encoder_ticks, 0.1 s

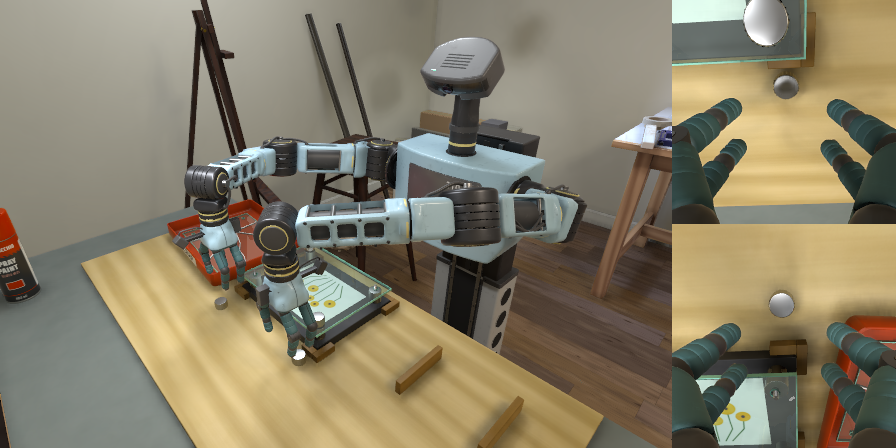R joints 96 40 -87 73 -87 98 -55, 567 -249 93, -1 0 -100, -2 -100 0, 64, tips 19 -40 131, 19 40 131, -19 39 131, -19 -39 131. L joints 108 -2 -113 47 -60 86 131, 572 5 90, 0 0 -100, 5 100 0, 63, tips 18 40 131, 19 -39 131, -19 -39 131, -19 39 131. Torso joints 725. Base. Camera 871 495 613, -58 -67 -47, -75 66 -2
3145,2500,1058,2874,1055,3168,1418,64,19,-40,131,19,40,131,-19,39,131,-19,-39,131,3281,2025,759,2582,1363,3026,3542,63,18,40,131,19,-39,131,-19,-39,131,-19,39,131,725,0,0,2048

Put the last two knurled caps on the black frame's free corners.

3115,2505,1048,2883,1036,3130,1402,64,18,-40,131,19,40,131,-19,40,131,-19,-39,131,3259,2030,745,2597,1352,2994,3581,63,18,40,131,19,-40,131,-19,-39,131,-19,39,131,725,0,0,2048
